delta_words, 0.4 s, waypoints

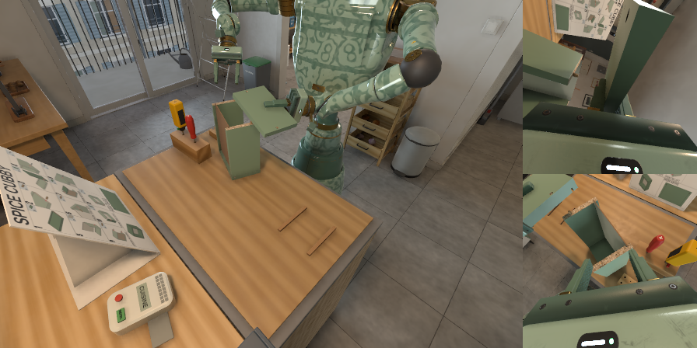R -134 390 935, -4 72 -69, -100 -5 0, 66. L 17 396 736, -96 -10 -26, 15 -97 -18, 16. Base. Camera 704, 0 68 73, 100 1 0

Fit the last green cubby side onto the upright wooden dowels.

R left 73 up 10 away 49 cw 11 tipright 3 L left 85 down 4 away 74 tipnear 11 cw 7 tipright 6 close 15 B500500500
